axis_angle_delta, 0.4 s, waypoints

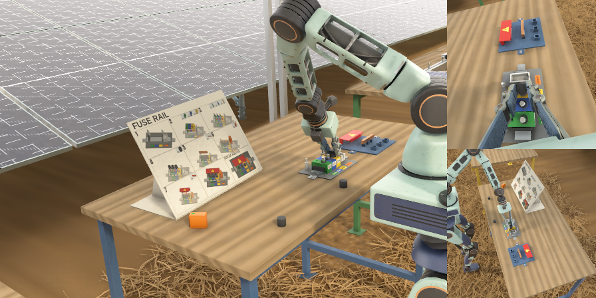R 465 -296 915, 13 -64 -75, -98 -19 0, 22. Base. Camera -370 1098 1491, 65 -69 -32, -74 -66 -8

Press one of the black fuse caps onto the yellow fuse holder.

position: 0.1 -0.3 -1.5; rotation: -0.09 0.40 0.91 0.5; gripper: 0.0
base: 0.0 0.0 0.0
